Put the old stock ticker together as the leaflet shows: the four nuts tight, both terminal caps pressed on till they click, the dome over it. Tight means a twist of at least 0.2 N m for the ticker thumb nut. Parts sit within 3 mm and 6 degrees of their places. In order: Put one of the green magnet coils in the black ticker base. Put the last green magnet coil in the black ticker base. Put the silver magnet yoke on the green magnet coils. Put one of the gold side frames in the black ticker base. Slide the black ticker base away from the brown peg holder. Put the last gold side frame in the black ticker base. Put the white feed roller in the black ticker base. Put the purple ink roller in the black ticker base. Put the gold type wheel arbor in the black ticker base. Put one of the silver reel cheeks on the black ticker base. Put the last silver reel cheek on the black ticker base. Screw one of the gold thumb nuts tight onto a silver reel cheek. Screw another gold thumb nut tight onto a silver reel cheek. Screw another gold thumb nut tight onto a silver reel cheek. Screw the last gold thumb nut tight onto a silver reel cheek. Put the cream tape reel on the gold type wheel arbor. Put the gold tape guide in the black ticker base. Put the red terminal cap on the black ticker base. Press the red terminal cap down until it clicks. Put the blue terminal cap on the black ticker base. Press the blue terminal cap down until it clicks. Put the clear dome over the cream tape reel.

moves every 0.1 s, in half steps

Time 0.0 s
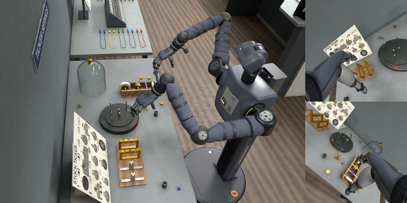C544 R532760602500600500406500466096t515488623i521606624m504606625r487607622l472604602e622697651 L501755500500600500594500534096t515512623i521394624m504394625r487393622l472396602e571751459

hold
R500496500 L500496500
R500488500e500488500 L500488500e500488500
R500476500e500474500 L500476500e500476500
R502464499e500464500 L502464499e500464500
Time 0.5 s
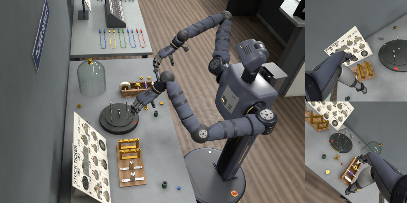C544 R532756602500600500406500466096t515488623i521606624m504606625r487607622l472604602e622694651 L501751500500600500594500534096t515512623i521394624m504394625r487393622l472396602e571748459

R502456499e500460500 L502456499e500458500
R502448499e503458501 L500446500e499450503
R500448500e502458499 L500448500e499452503
R500458500e500460500 L500458500e500460500
R500462500e498460501 L500464500e500462500
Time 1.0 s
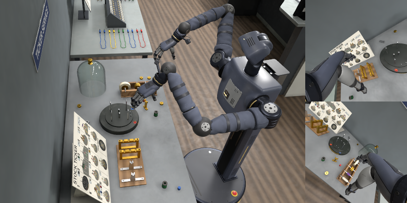C544 R532743602500600500406500466096t515488623i521606624m504606625r487607622l472604602e622683651 L501738500500600500594500534096t515512623i521394624m504394625r487393622l472396602e571735460

R500458500e500458500 L500458500e500458500
R500460500e500458500 L502458499e499458498
R500460500e500460500 L502460499e500460500
R502460499e500460500 L500460500e500460500
R500460500e500458500 L500460500e500460500
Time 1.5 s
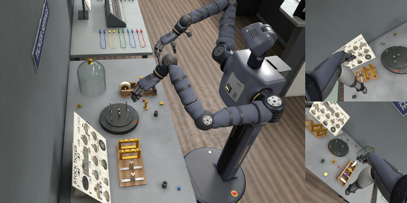C544 R532732602500600500406500466096t515488623i521606624m504606625r487607622l472604602e622672651 L501727500500600500594500534096t515512623i521394624m504394625r487393622l472396602e571724460

R500458500e500458500 L500458500e500458500
R500460500e500458500 L499460498e500460500
R500458500e500460500 L500458500e500460500
R502460499e500460500 L502460499e500460500
R502460499e500458500 L502460499e499460498
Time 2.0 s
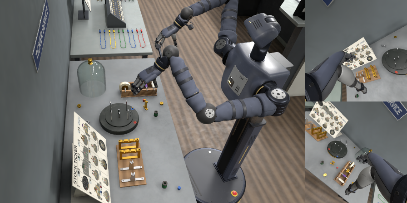C544 R532721602500600500406500466096t515488623i521606624m504606625r487607622l472604602e622660651 L501715500500600500594500534096t515512623i521394624m504394625r487393622l472396602e571713460

R500466500e497456499 L500466500e501464497
R500476500e496464500 L500476500e501472497
Re498482501
R499498498
hold
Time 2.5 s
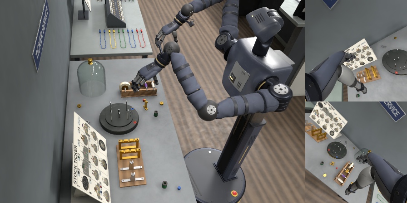C544 R532717602500600500406500466096t515488623i521606624m504606625r487607622l472604602e622653651 L501712500500600500594500534096t515512623i521394624m504394625r487393622l472396602e571707459

hold
hold
hold
B504500497
L500498500 B513500490
R497500499 B525500480
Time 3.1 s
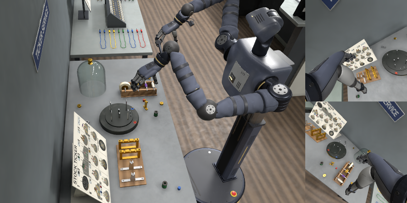C544 R532716602500600500406500467096t515488623i521606624m504606625r487607622l472604602e621653651 L500711501500600500594500533096t515512623i521394624m504394625r487393622l472396602e568707459

B536499472
R489504500 L487506499 B545498464
B553498459
B559498455
B563497451
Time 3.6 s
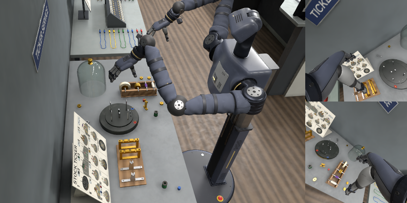C544 R518717610500600500402500479096t515488623i521606624m504606625r487607622l472604602e613653647 L474711513500600500598500521096t515512623i521394624m504394625r487393622l472396602e533707464

L501500502 B565497449
B564497452
B560497454
B555498458
B548498464
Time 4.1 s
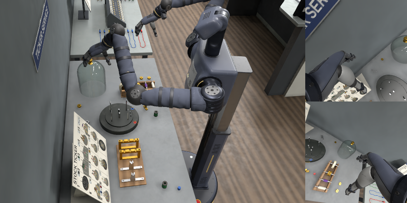C544 R499717626501600500400501499096t515488623i521606624m504606625r487607622l472604602e601653643 L436712540500600500600500501096t515512623i521394624m504394625r487393622l472396602e489707478

B539499470
L506496498 B528499478
B517499487
R505496496 L507496495
hold
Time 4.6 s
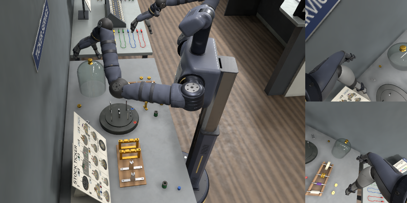C544 R493717632501600500400501506096t515488623i521606624m504606625r487607622l472604602e596653642 L424712552500600500600500494096t515512623i521394624m504394625r487393622l472396602e473707486

hold
R504498499
hold
L496502501
hold
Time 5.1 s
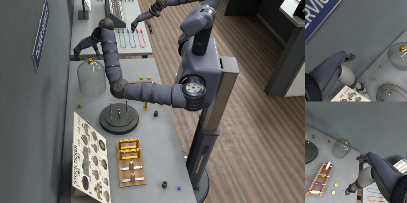C544 R493717632500600500400500506096t515488623i521606624m504606625r487607622l472604602e596653642 L425711551500600500600500494096t515512623i521394624m504394625r487393622l472396602e473707486

hold
B500500500
hold
R495500504500498500500
R487500510503494501500
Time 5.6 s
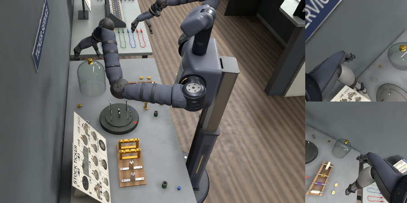C544 R493716632500600500400500506096t515488623i521606624m504606625r487607622l472604602e596653642 L425711551500600500600500494096t515512623i521394624m504394625r487393622l472396602e473707486

R481498516503490501500e486526525
R477496522503488501500e482540535
R472498526504484500500e475546540
R466502529507482501500e467550541
R461506531505480502500e461560543
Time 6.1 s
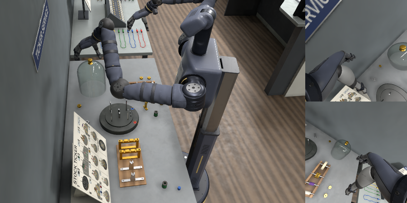C544 R486716638499600504400499492096t515488623i521606624m504606625r487607622l472604602e589664652 L425711551500600500600500494096t515512623i521394624m504394625r487393622l472396602e473707486

R454508531504476500500e456568546
R450512531504474500500e442572543
R448518527504472500500e435574537
R447526523504470499500e431580532
R444530516504470499500e422582525
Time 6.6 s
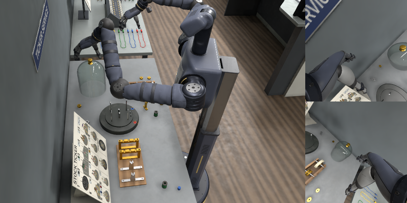C544 R473721647498600506406500467096t515488623i521606624m504606625r487607622l472604602e573684663 L425711551500600500600500494096t515512623i521394624m504394625r487393622l472396602e473707486

R443534508501468497500e420580515
R444538501501466497500e419576507
R445542492499466498500e416572499
R448542484499466498500
R452540478497468497500
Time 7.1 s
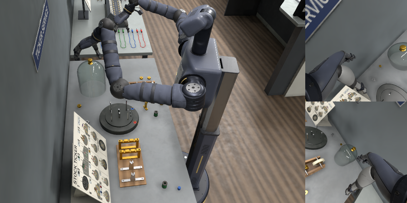C544 R457731646498600505421502439096t515488623i521606624m504606625r487607622l472604602e551705664 L425711551500600500600500494096t515512623i521394624m504394625r487393622l472396602e473707486

R457538472497470497500
R462536470497470497500
R468530470497474499500e444538477
R475524471497478499500e455530479
R482520477497482499500e465524482
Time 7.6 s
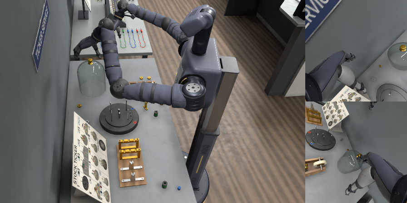C544 R447741638500600501440501420096t515488623i521606624m504606625r487607622l472604602e534716658 L425711551500600500600500494096t515512623i521394624m504394625r487393622l472396602e473707486

R487512484498488501500
R494506490498494501500
hold
R499500498
hold
hold
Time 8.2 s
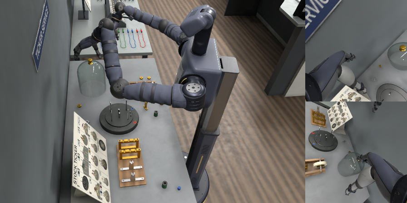C544 R445743636500600500445500417096t515488623i521606624m504606625r487607622l472604602e531718657 L425711551500600500600500494096t515512623i521394624m504394625r487393622l472396602e473707486

hold
Li499500500m500507500r500502500
Li497500500m500533494r500520501l501508504
Li495500500m501555473r501551487l503537506
Li495500500m502550457r502562457l507561486
Lm502527461r502541448l506553460
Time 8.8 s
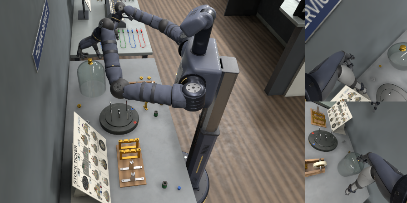C544 R445743636500600500445500417096t515488623i521606624m504606625r487607622l472604602e531718657 L425711551500600500600500494073t515512623i516395624m505453591r489455594l476449600e473707486

Lr502515463l505526456
Lm500503492r501501487l500503474
Lm500501495l500500492
Lm500500496r500500498l500500498
Lr500499496l500500496
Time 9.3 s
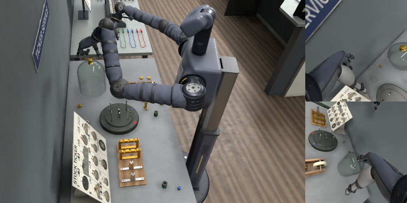C544 R445743636500600500445500417096t515488623i521606624m504606625r487607622l472604602e531718657 L425711551500600500600500494072t515512623i515395624m506457575r490460569l479462563e473707486

Rm500497500 Ll500499497
Ri498500500m500480498r500487501l500497502 Lr500500498l500500498
Ri496500500m500453483r500460494l502476507
Ri495500500m502445459r502439468l506444494
Rm503462454r503450451l507440465
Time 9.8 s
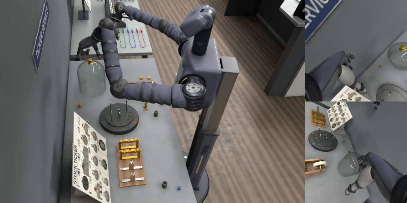C544 R445743636500600500445500417075t515488623i517605624m505550596r488551603l476560605e531718657 L425711551500600500600500494072t515512623i515395624m506456574r490460566l478461560e473707486

Ri498500500m502485468r502477453l504463454
Rr501496475l501492467
Rl500501486
Rm500500499r500500498
hold
Rl501500499
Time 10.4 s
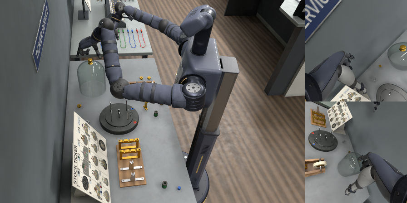C544 R445743636500600500445500417072t515488623i515606624m506544575r490540566l479539560e531718657 L425711551500600500600500494072t515512623i515395624m506456574r490460566l478461560e473707486

hold
Rt500502500i500499500 Lt500498500i500504501
R503492497t500510501i500491501l500500499 L501492497t500490502i500516502e498488494
R507480495500498500500t500513501i500488501 L501480493t500487501i500517501e495472487
R522496478500490500500t500515501i500485501 L505492470500506500500t500485500i500513500e491476450
R545526456500482500500t500513500i500486500 L510518440500514500500t500489500i500511500e491494407
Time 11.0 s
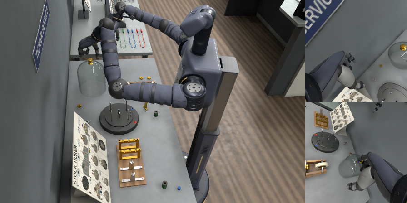C544 R449742633500600500449500414048t515503624i515590625m506544575r490540566l479539560e532718657 L426710547500600499600500491047t515496624i515413625m506456574r490460566l478461560e472703481

R560546439502476499500t500513500i500486500 L513536415500518500500t500488500i500513500e497504379
R563550432500474500500t500514500i500487500 L516544405502518499500t500486500i500512500e507516377
R565554431499472498500t500506500i500495500 L515546403501518497500t500488500i500505500e517536387
R566556435499472498500t500499500 L515544408499520498500t499500500i500502500e527544395
R565556437500474500500t500502500i500497500 L516544410499520498500t500493499i501512498m500500498r500499499l501499498e534542398
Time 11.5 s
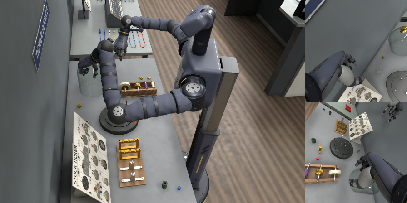C544 R466757615500600501472501404031t515514624i515578625m506544575r490540566l479539560e543719660 L430722522500600500596500473028t515484624i515425625m506457574r490460566l478461560e474710449

R565554437498474501500 L516546410499520498500t500498500i500502500m500499500r500499500l500500499e542538401
R566554435497474499500t500504500 L517544407500520500500t501499500m500500501
R566554433499472498500t500507499i500493499m500500499r500500499 L516544405500520500500t500500501m500500501r500500501l500500501
R566554435500472500500t500501500i499500500m500500499r500500499 L514546406500520500500t500499500e563536416
R565554435500474500500t500505499i500495499 L515546408499518498500e568534423
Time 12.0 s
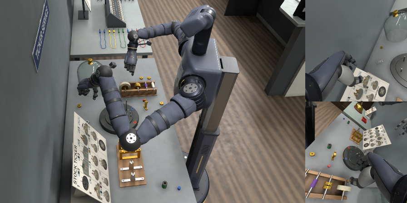C544 R485772596500600500498500400022t515520624i515572625m506543574r490540566l479539559e549721661 L434735496499600500589500455023t515480625i515427625m506456574r490459566l479461560e489720423

R565556435499474498500t500499500i500503500m500500501r500500501 L513542415499518498500e567518430
R566556435499474498500 L512536422500516500500
R567554436500472500500 L510528440502512499500
R565554435500472500500 L507518463502508499500
R565554435498474501500 L503510481
